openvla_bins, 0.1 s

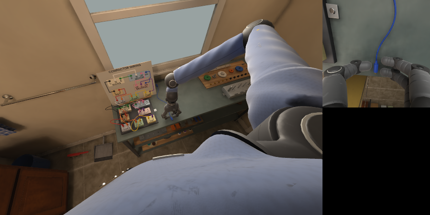R 79 74 959, 4 59 81, 93 -33 19, 21, tips 0 -23 159, 15 21 160, -15 21 160. Base. Head -19 58. Camera 1734, 0 -52 -85

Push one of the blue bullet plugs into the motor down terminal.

128 129 131 128 128 127 23 128 129 127 128 127 128 128 127 128 128 128 128 128 128
